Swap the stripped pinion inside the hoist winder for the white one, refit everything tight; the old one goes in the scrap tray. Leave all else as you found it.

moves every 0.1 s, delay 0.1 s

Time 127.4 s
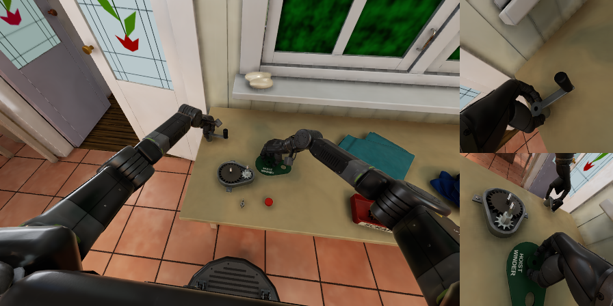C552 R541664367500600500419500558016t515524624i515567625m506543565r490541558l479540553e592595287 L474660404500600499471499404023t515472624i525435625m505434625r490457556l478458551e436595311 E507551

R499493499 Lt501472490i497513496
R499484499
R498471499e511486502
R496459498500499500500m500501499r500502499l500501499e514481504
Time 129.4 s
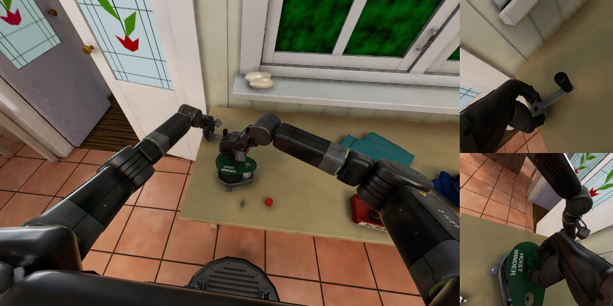C552 R499639353500600500415500553017t515524624i515567625m506545562r490543555l478542550e584588296 L474660404500600499471499404023t515472624i524435625m505434625r490457556l478458551e437595311 E507551

hold
R501499499
hold
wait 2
R500500498501497499500
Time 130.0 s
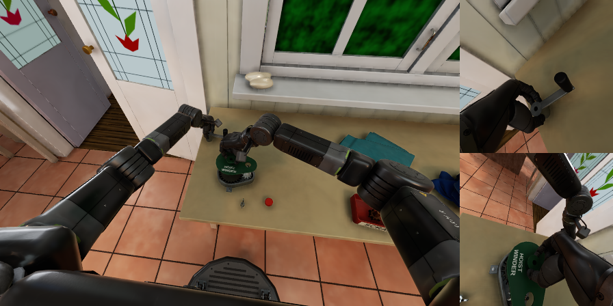C552 R500640353500600500415500553017t515524624i515567625m506545562r490543555l478542550e584588296 L474660404500600499471499404023t515472624i524435625m505434625r490457556l478458551e437595311 E507551

R500503498502495499500
R500510498503495499500
R500516499502497499500
R500518499501498499500
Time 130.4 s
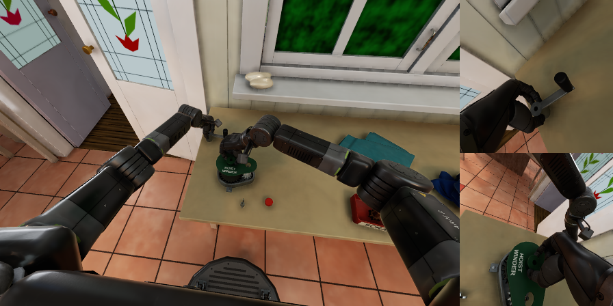C552 R500642353501600502413500549017t515524624i515567625m506545562r490543555l478542550e584589295 L474660404500600499471499404023t515472624i524435625m505434625r490457556l478458551e437595311 E507551

R500515499
R500509499
R500503499
hold
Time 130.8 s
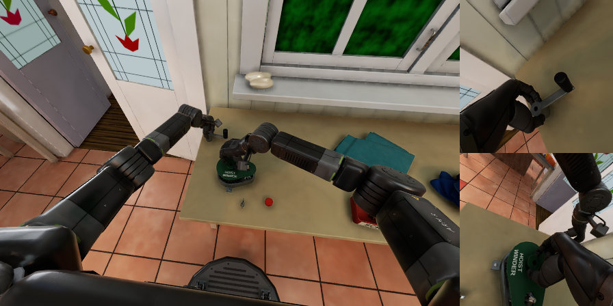C552 R500648353502600503412500547017t515524624i515567625m506545562r490543555l478542550e582591294 L474660404500600499471499404023t515472624i524435625m505434625r490457556l478458551e437595311 E507551

hold
hold
hold
R501499499 Lt501472490i497514496m501515494
R501500499501501500500
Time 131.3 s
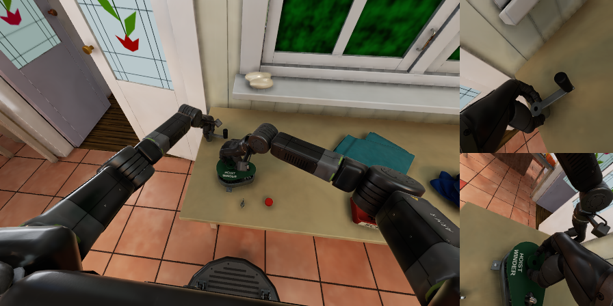C552 R499649353502600503412500547017t515524624i515567625m506545562r490543555l478542550e582592294 L474660404500600499471499404023t515472624i524435625m505434625r490457556l478458551e437595311 E507551

R501503499
R500504499
R500505499
R500504499
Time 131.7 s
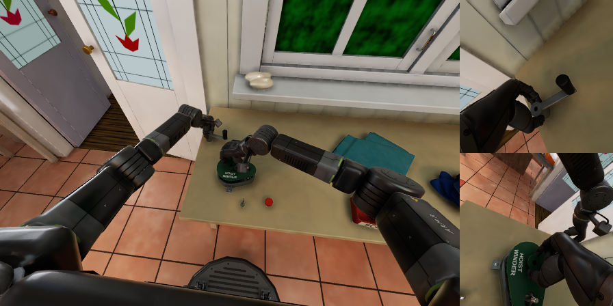C552 R500650353502600504412500548017t515524624i515567625m506545562r490543555l478542550e582592294 L474660404500600499471499404024t514473624i523435625m507433625r490457556l478458551e437595311 E507551

R500504499
R500504499
R500504499
R500505499
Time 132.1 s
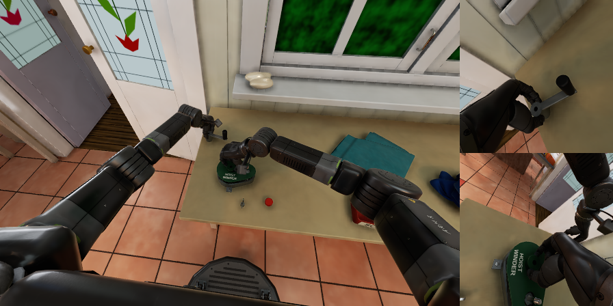C552 R500652353502600504412500548017t515524624i515567625m506545562r490543555l478542550e582593294 L474660404500600499471499404024t513473624i523435625m507433625r490457556l478458551e437595311 E507551

R500504500
R500505499 Lt504471490
R500504499
R500505499
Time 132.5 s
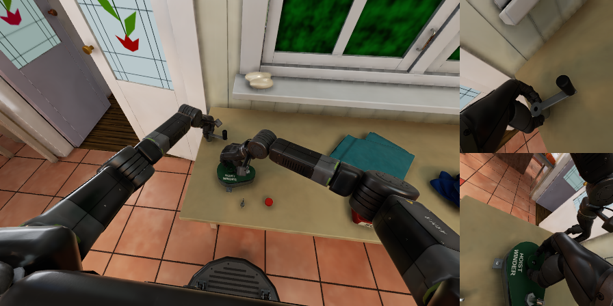C552 R500655353502600504412500548017t515524624i515567625m506545562r490543555l478542550e581594293 L474660404500600499471499404024t513473624i523435625m507433625r490457556l478458551e437595311 E507551

R500504499
R500504499
R501504499
R500504499
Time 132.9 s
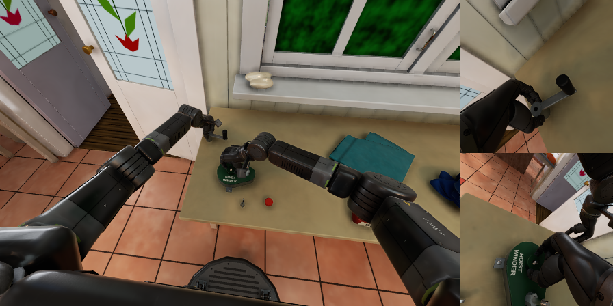C552 R500657353502600504412500548017t515524624i515567625m506545562r490543555l478542550e580595293 L474660404500600499471499404024t514473624i523435625m507434625r490457556l478458551e437595311 E507551

R500504499
R500504499
hold
Lt505471489
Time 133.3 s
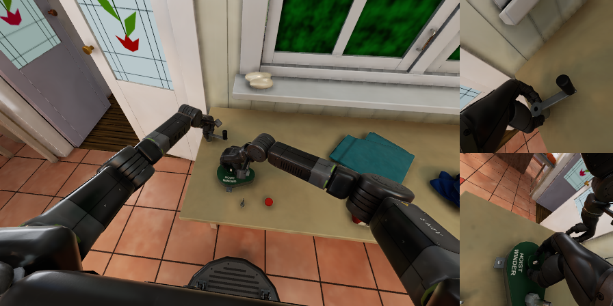C552 R499659353502600504412499548017t515524624i515567625m506545562r490543555l478542550e580596293 L474660404500600499471499404024t514473624i523435625m507434625r490457556l478458551e437595311 E507551

hold
hold
R501504499t502521494i504479493
R501505499t499500500i500499500
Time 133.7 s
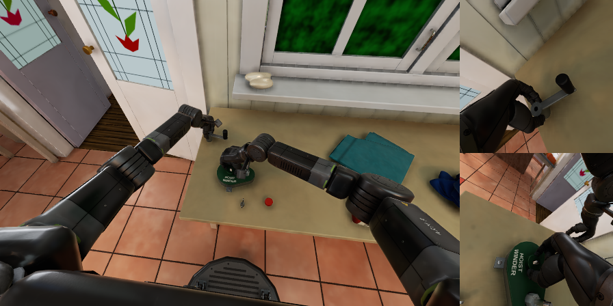C552 R499659353502600504412499548017t515524624i515567625m506545562r490543555l478542550e579596293 L474660404500600499471499404024t515473624i523435625m507434625r490457556l478458551e437595311 E507551

R501504498t500499500i500501500
Rt499499500i499502500
Rt500499500i500502500
R501501498t500498500i500503500
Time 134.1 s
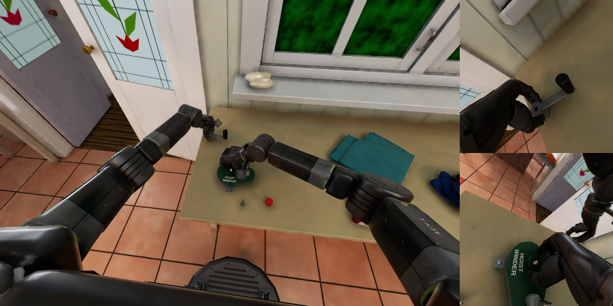C552 R499659353502600504412499548021t515521624i515569625m506545562r490543555l478542550e579596293 L474660404500600499471499404024t515473624i523435625m507434625r490457556l478458551e437595311 E507551

Rt500492500i500510500m500499504r500498504l500499503
R501498499t500491500i500512500m500498507
R502491499t500492500i500512500m500499508r500498507l501498506
R501482499t500503500i500499500m500500508r500498508l501498507
R502477497t500507500i500489500
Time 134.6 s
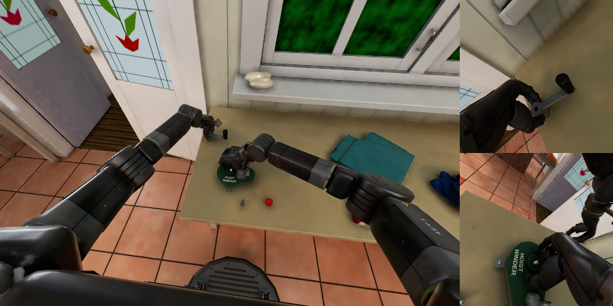C552 R500658353502600504412500548034t515513624i515581625m506543569r490541560l478540554e580596293 L474660404500600499471500404024t515473624i523435625m507434625r490457556l478458551e437595311 E507551

R503477492499501500500t500511500
R507484480499502500500t500505500i500496500
R511492467498503501500t500503500i500496500
R515499455498503501500t500502500
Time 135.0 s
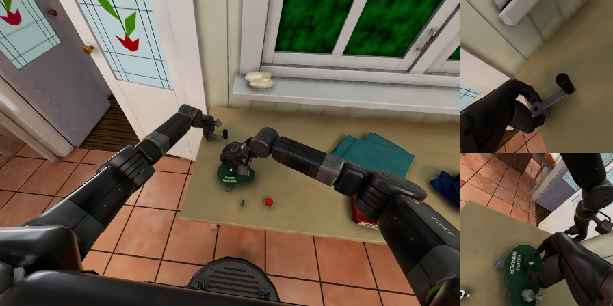C552 R501650350502600503413500549020t515522624i515571625m506544574r490540566l479539560e585593292 L474660404500600499471500404024t515473624i523435625m507434625r490457556l478458551e437595311 E507551

R518503450498503501500t500503500
R517506451498503500500t501514497i502486497m500500499r500501499l500500499
R516507455498503500500t500501500i500499500m500500501r500501500l501500500
R512506465t500507499i500493499m500499500r500500499l500500499e519504480
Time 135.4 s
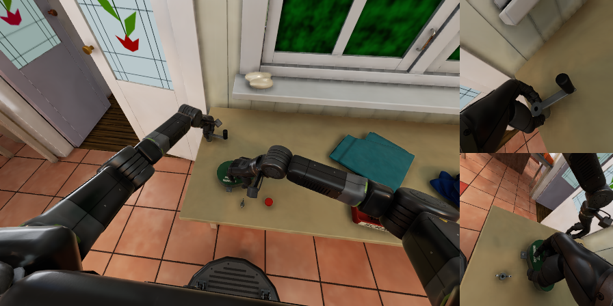C552 R507651331501600501415500553013t515527624i516566625m506544574r490540566l479539559e597597282 L474660404500600499471499404024t515473624i523435625m507434625r490457556l478458551e437595311 E507551

R508504475499501501500t499494502i498507502m500500501r500500501l500500501e514501486
R504502487i499504501
hold
Rt500498500i500502500
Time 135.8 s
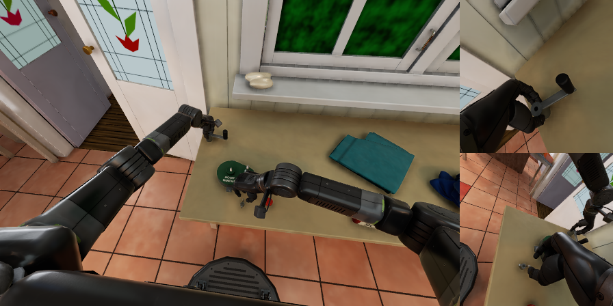C552 R511653321500600500417500555013t515527624i515566625m506544574r490540566l478539560e603598276 L474660404500600499471499404024t515473624i523435625m507434625r490457556l478458551e437595311 E507551

hold
hold
R499508499500501499500
R498517499
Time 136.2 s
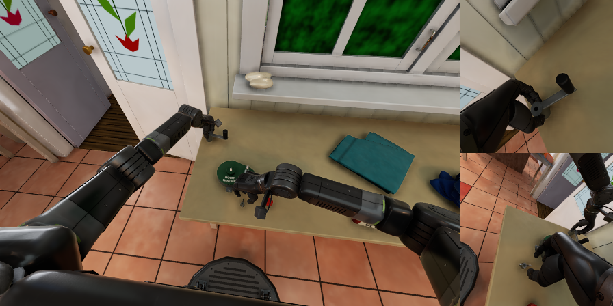C552 R511653321500600499416500555016t515525624i515568625m506544574r490540566l478539560e603598276 L474660404500600499471500404024t515473624i523435625m507434625r490457556l478458551e437595311 E507551

R498526498501501500500
R499527499t500504500i500497500
R500522499t500506500i500495500
R499514499i500495500
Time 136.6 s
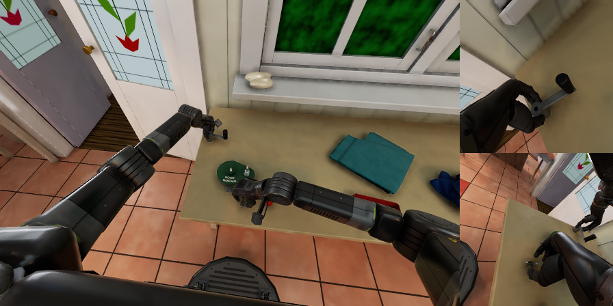C552 R510663320500600500417500556013t515527624i515567626m506544574r490540566l478539560e601602274 L474660404500600500471500404024t515473624i523435625m507434625r490457556l478458551e437595311 E507551

R499506500t500505500i500494500
R500502499t500504500i500494500
Rt500504500i501494500
Rt500505500
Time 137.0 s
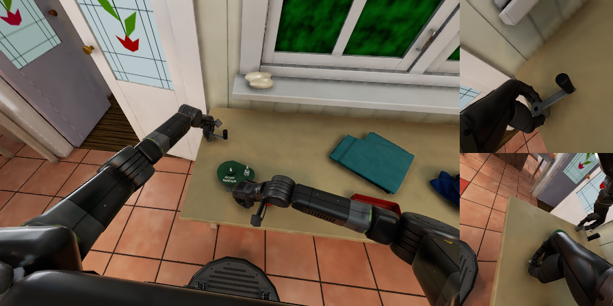C552 R510666320500600500417500556004t515532625i515560626m506544574r490540566l478539560e600604273 L474660404500600499471500404024t515473624i523435625m507434625r490457556l478458551e437595311 E507551

Rt501505498i501494498m500500499r500500499l501500499
Rt501510496i502490496m500500497r500500497l501500497
Rt501514495i502485494
Ri502486495m500500497r500500497l501500497
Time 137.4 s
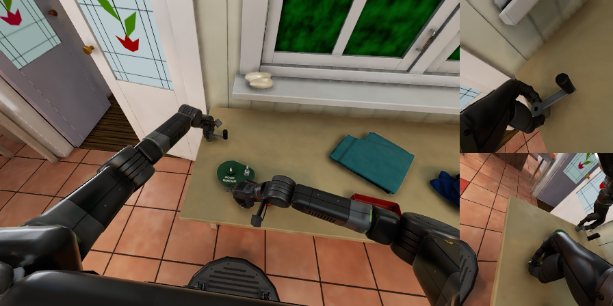C552 R510666320500600500417500556003t515533624i516558625m506544573r490540565l479539558e600604273 L474660404500600499471499404024t515473624i523435625m507434625r490457556l478458551e437595311 E507551

Rm500500497r500500497l501500497
R500495500m500500497r500500497
R499488500500499500500t502514495m500500497r500500497l500500498
R498481505500495500500m500500497r500500497l500500498
R495478514500490500500
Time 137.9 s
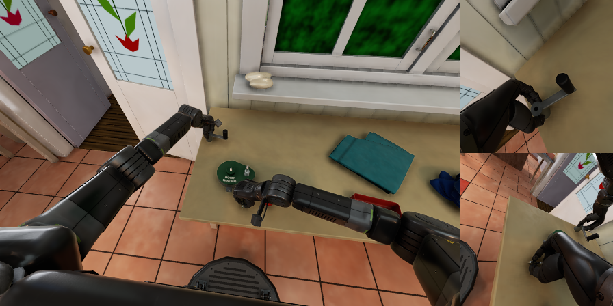C552 R510664320500600500417500556002t515534624i516558625m507544569r490540561l479539555e600603273 L474660404500600499471499404024t515473624i523435625m507434625r490457556l478458551e437595311 E507551

R492479524500486500500t502514496m500500497r500501497l500501498
R488482533500483500500
R486483539500482500500
R485484542500482500500m500500497r499501499l500501499
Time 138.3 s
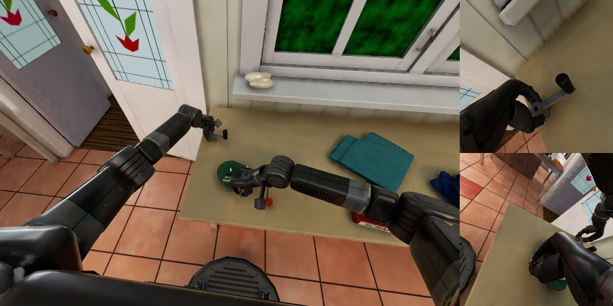C552 R508657329500600500408500540002t515534624i516558625m507544565r490541558l479540552e597596283 L474660404500600500471499404024t515473624i523435625m507434625r490457556l478458551e437595311 E507551

R486485541500482500500
R486487539500483500500
R488489532501485500500m500501499r500501499l500501499
R491491524501489500500
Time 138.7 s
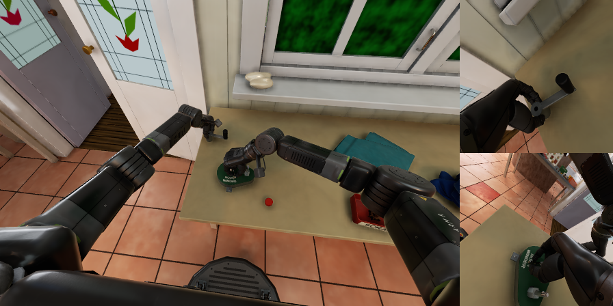C552 R502651346501600500401501517002t515534624i516558625m507544563r490541557l478541552e584590295 L474660404500600500471500404024t515473624i523435625m507434625r490457556l478458551e437595311 E507551

R495495514501494500500
hold
hold
R501499499500500500500
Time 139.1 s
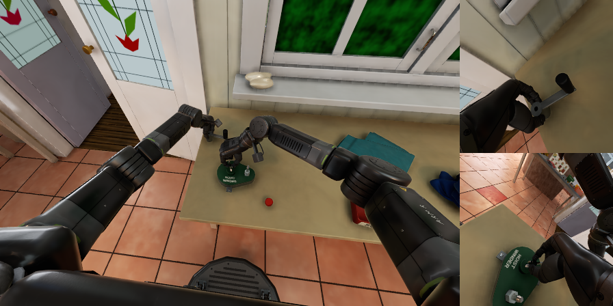C552 R499649353501600500400501506003t515534624i516558625m507545562r490542556l478542551e575588299 L474660404500600500471500404024t515473624i523434625m507434625r490457556l478458551e437595311 E507551

R501499499
hold
hold
R501500499
R502502499
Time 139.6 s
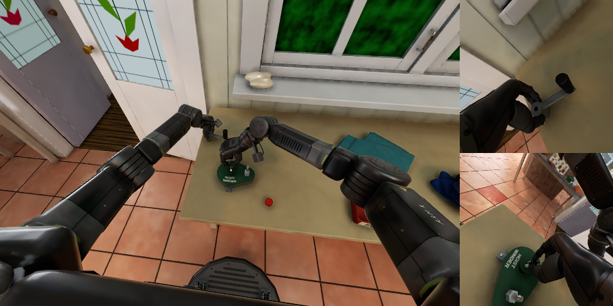C552 R499649353501600500400501506003t515534624i516558625m507545562r490542556l478542551e575588299 L474660404500600500471500404024t515473624i523435625m507434625r490457556l478458551e437595311 E507551

R502503498
R501502498500500501500
R501502499
R501503499
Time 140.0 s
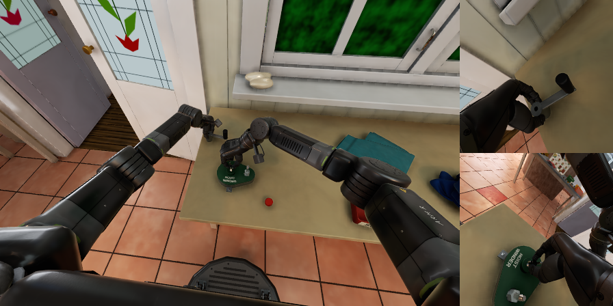C552 R500651353500600500400500506003t515534624i516558625m507545562r490542556l478542551e576589298 L474660404500600500471500404024t515473624i523434625m507434625r490457556l478458551e437595311 E507551

R500504499
R499504499
R500504499
R500504499
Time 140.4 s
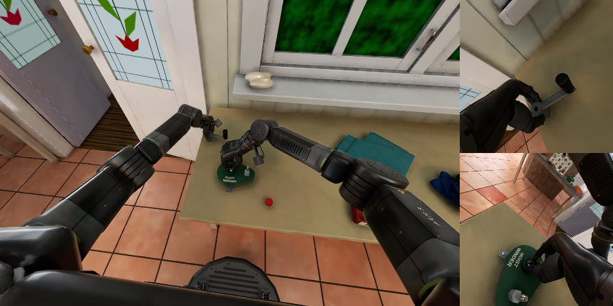C552 R500652353500600500400500506003t515534624i516558625m507545562r490542556l478542551e575590298 L474660404500600500471500404024t515473624i523435625m507434625r490457556l478458551e437595311 E507551

R500505499
R500504499
R501504499
R500504499500502500500
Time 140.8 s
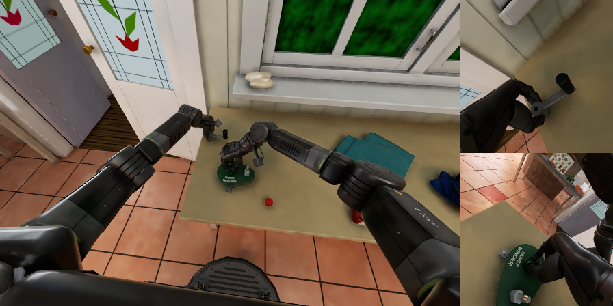C552 R500654353500600500400500506003t515534624i516558625m507545562r490542556l478542551e574591297 L474660404500600500471500404024t515473624i523434625m507434625r490457556l478458551e437595311 E507551

R500498499500500500500 L500498499
hold
Li499513496
L500499499
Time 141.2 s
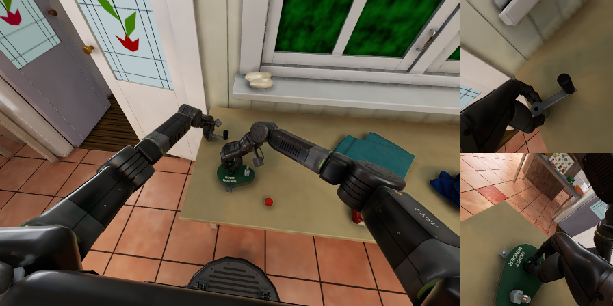C552 R500654353500600500400500506003t515534624i516558625m507545562r490542556l478542551e574591297 L474660404500600499471499404024t515473624i523434625m507434625r490457556l478458551e437595311 E507551

hold
hold
R500499499500516500500
R500500499500533500500e519505491
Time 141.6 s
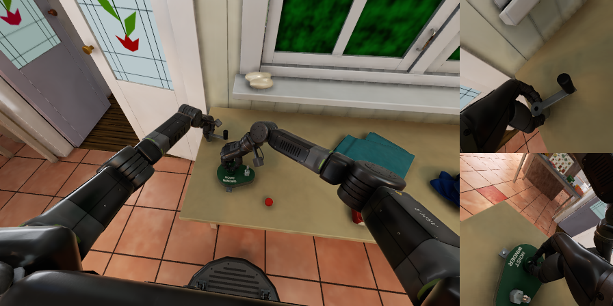C552 R500654353500600500400500507003t515534624i516558625m507545562r490542556l478542551e574591297 L474660404500600500471500404023t516473624i524435625m507434625r490457556l478458551e437595311 E507551

R500499499500542500500e517517483
R500499500500542500500t504514495i502487495r500501500e508524481
R501499500500539500500
R501499500501535500500
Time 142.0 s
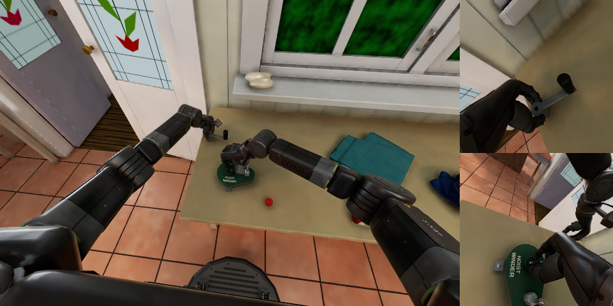C552 R499654353500600500419500559003t514534624i516558625m507545562r490543556l478542551e580596292 L474660404500600500471500404023t516473624i524435625m507434625r490457556l478458551e437595311 E507551

R500499500501523500500
R500499500
hold
hold
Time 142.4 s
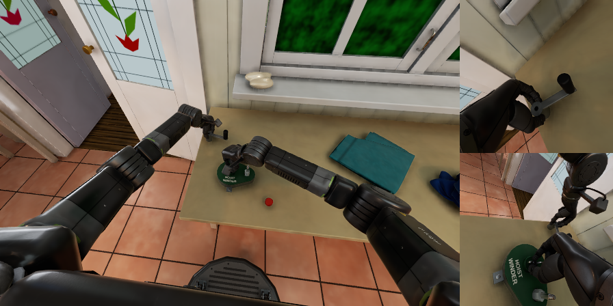C552 R500654353500600501437499578003t515534624i516558625m507545562r490543556l478542551e579601289 L474660404500600500471500404023t516473624i524435625m507434625r490457556l478458551e437595311 E507551

R500499500t501509498i501492498
Rt500502500i500499500
R499499500t500499500i500501500
Rt500499500i500502500
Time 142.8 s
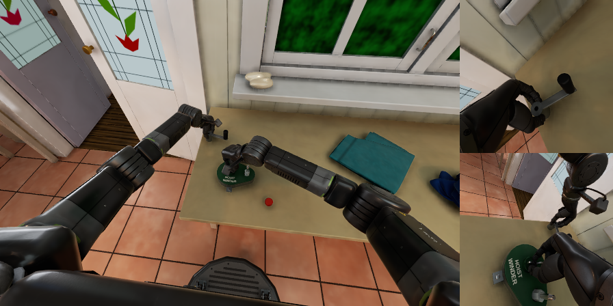C552 R499654353500600501437499578005t515532625i516559626m507545562r490543556l478542551e579601289 L474660404500600500471500404023t516473624i524435625m507434625r490457556l478458551e437595311 E507551

R499499501t500499499i500502499
R500499501t500499500i499503500
R502497502t500493499i499508500m500499503r500499502l500499502
R503496501t500489500i499511501m500500504r500497504l500499503
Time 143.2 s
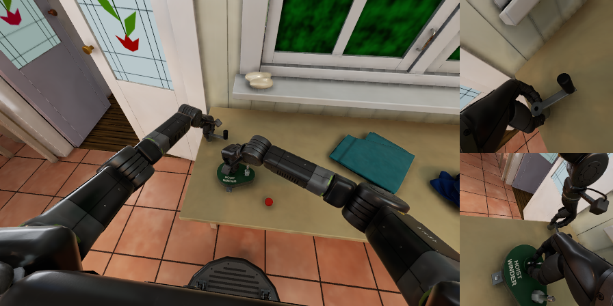C552 R499654354500600501437500578009t515529624i515561625m507545562r490543556l478542551e579601289 L474660404500600500471500404023t516473624i524435625m507434625r490457556l478458551e437595311 E507551

R498496493500501500500m500499508r500498506l501497504
R490498484t500496500m500499504r500500504l501499505
R480499486i500502500m500500503r500500503
R474499497t500502500m499500502r500500502l500500503
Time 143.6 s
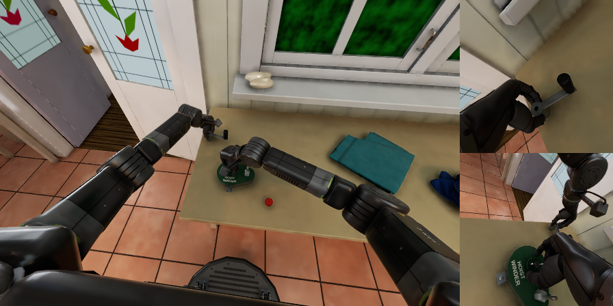C552 R497653350500600501438500578023t515520624i515571626m507544569r490541562l479539556e579602288 L474660404500600500471500404023t516473624i524435625m507434625r490457556l478458551e437595311 E507551

R474499510m499501503r500500502l500499502
R480499519m500500502r500500502l500500502
R495499525m500500502r500500502
R509499525m500500502
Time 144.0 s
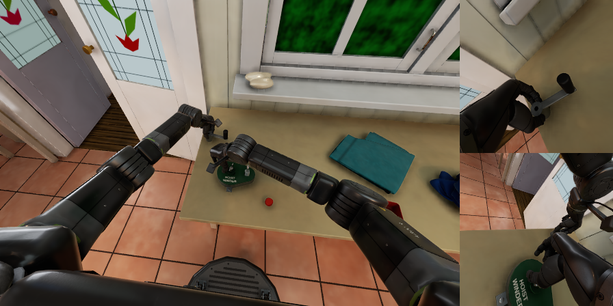C552 R488654355500600500438500578022t515521624i515572626m506544571r490541564l478539559e570602291 L474660404500600500471500404023t516473624i524435625m507434625r490457556l478458551e437595311 E507551

R518499521r500500501
R520498515m500500502
R521499506
R521499498
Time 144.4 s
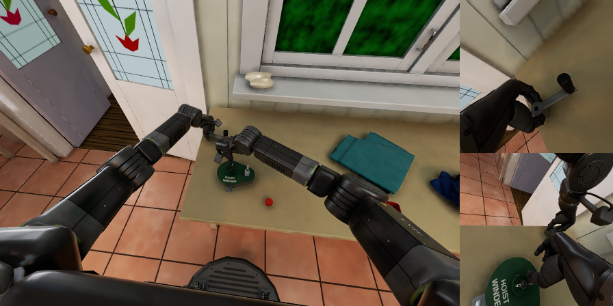C552 R494653363500600500438500578021t515522624i515572626m506544574r490541566l478540559e569599294 L474660404500600500471500404023t516473624i524435625m507434625r490457556l478458551e437595311 E507551

R519500489
R515500483t499498500
R506500478t499497501
R497499478t499496501e509503494
